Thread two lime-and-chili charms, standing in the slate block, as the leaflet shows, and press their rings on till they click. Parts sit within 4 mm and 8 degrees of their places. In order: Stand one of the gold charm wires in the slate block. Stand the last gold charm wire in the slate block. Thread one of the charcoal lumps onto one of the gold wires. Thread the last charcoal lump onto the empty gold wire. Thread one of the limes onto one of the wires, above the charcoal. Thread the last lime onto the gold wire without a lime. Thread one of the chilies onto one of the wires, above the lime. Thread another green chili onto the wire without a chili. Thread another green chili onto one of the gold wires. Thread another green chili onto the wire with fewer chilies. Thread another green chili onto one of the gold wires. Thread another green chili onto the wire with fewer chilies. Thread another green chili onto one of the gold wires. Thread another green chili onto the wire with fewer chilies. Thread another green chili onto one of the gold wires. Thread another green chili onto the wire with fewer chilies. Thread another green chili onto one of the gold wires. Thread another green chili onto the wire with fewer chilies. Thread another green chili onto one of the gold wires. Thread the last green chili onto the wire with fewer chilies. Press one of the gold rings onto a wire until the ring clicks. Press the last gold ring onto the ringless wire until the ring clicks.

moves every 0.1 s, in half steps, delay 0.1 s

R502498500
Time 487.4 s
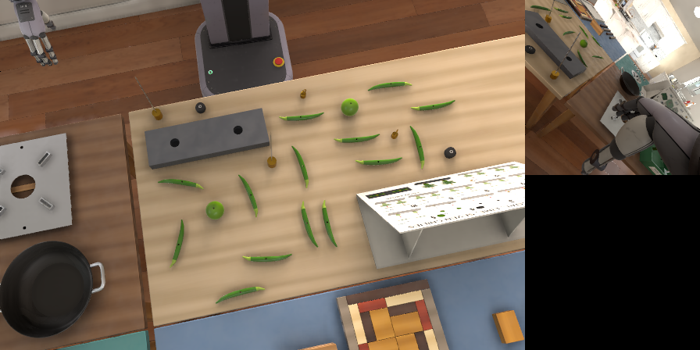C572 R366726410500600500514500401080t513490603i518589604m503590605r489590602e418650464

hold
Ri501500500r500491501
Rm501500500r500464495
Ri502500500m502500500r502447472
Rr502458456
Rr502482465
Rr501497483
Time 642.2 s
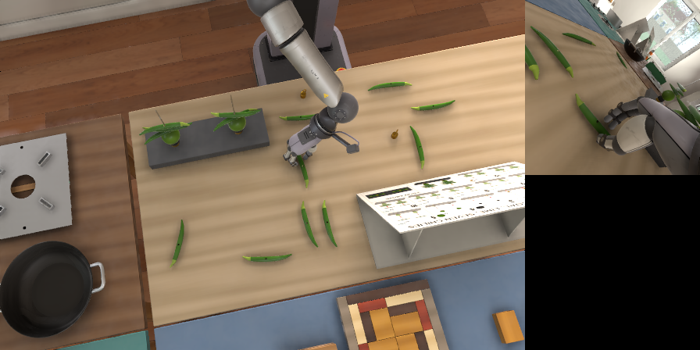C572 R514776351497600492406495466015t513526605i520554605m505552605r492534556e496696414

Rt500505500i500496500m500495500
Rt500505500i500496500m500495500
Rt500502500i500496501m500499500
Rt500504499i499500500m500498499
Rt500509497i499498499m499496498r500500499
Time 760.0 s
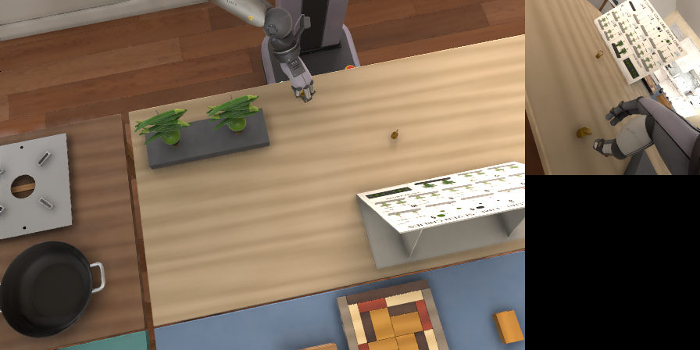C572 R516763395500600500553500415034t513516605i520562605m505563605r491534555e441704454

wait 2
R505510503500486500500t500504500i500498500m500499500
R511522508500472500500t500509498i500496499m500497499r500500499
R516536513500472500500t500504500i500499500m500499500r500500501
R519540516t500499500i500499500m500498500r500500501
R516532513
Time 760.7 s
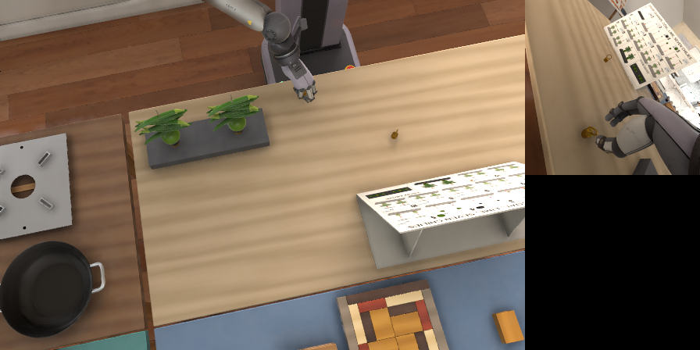C572 R518769397500600500563500422027t513520604i520560605m505560605r491534556e442704453

R511518508m500499500
hold
hold
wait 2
R502506500t500505500i500495500m500495500
R502512500
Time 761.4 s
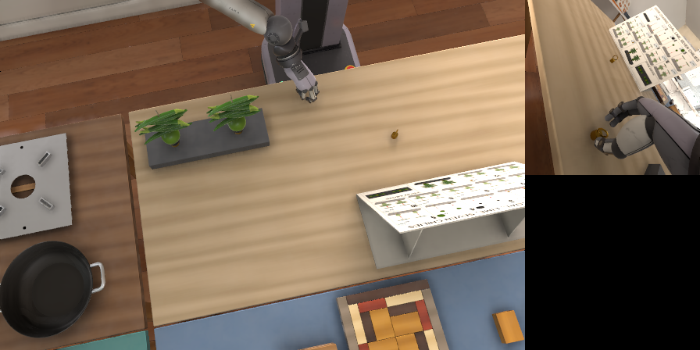C572 R519770398500600500564500423028t513519604i520559605m505559605r491534556e442704452

R502512500i500495500m500495500
Rt500504500i500495500m500495500
Rt500504500i500495500m500495500
Rt500504500i500495500m500495500
Rt500504500i500495500m500495500
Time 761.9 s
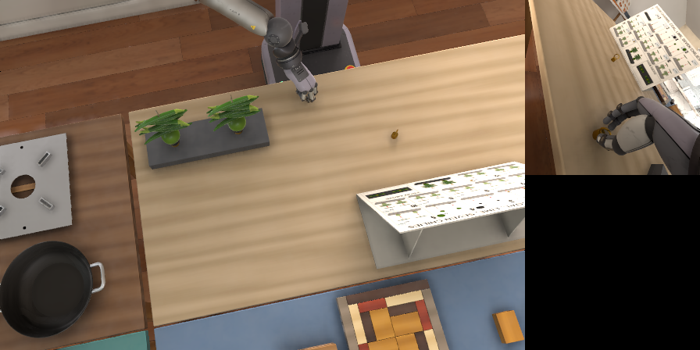C572 R519772398500600500564500423012t513526604i520551605m505551605r491534556e443704452

Rt500504500i500495500m500495500
Rt500504500i500494500m500495500
Rt499504500i500494500m500495500
Rt499505500m500496500
Rt500503500
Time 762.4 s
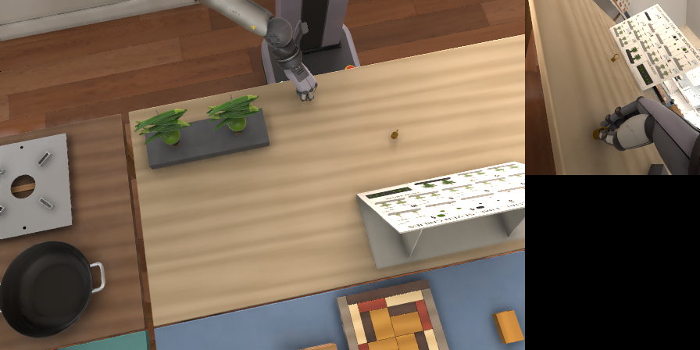C572 R519772398500600500564500423000t513531605i520543606m505544605r491534556e443704452

Rt501504499i499497499m500498499r500500499
Rt501506497i499496498m500498498r500500497
Rt501507497m500496498
Rt501507498i499495499r500500497
hold
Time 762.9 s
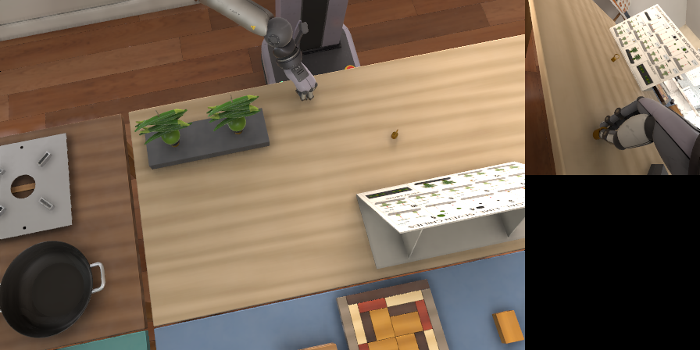C572 R519772398500600500564500423000t513532604i521542605m506543605r491534553e443704452

Rr500500498
R502496500
R498480500
R493458496500502500500r500501499
R481428492500506500500
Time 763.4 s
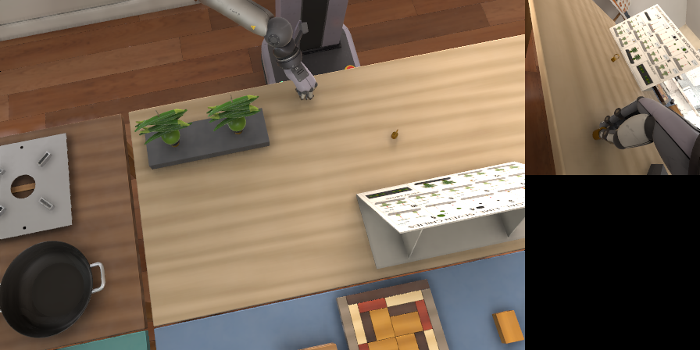C572 R518770397500600500563500423000t513532605i521542605m506542605r491534551e442704453

R470404486500510500500
R459388482498516500500
R449380478498522498500
R444378475496528497500
R438378471496530497500
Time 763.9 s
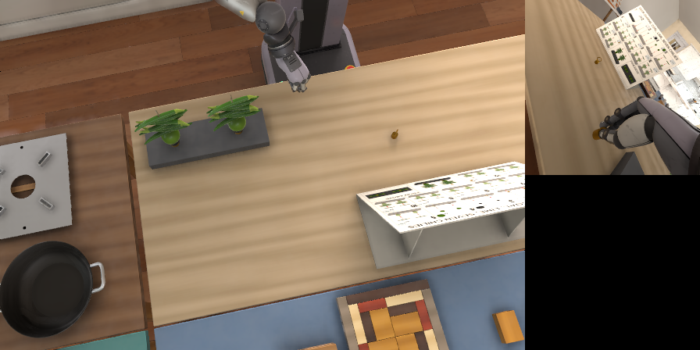C572 R511752394501600499556499417000t513532605i521542605m506542605r491535550e439704461

R437380469496534497500
R436382465496534497500
R432384462496534497500
R429388457496534499500
R422398450494532499500
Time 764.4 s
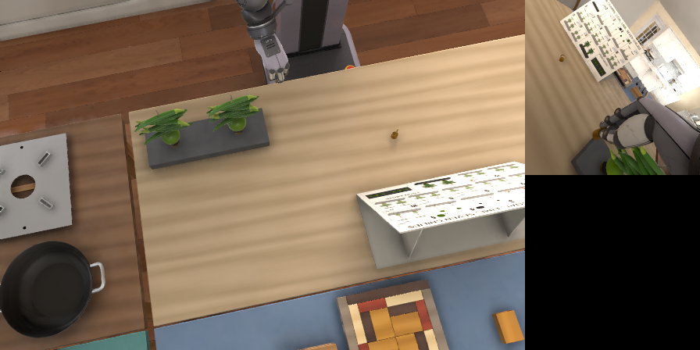C572 R498729387503600496536495407000t513532605i521542605m506542605r491535550e438702463

R416412442494530499500
R411428435496524499500
R409442433498520500500
R420458439
R436472451498506502500
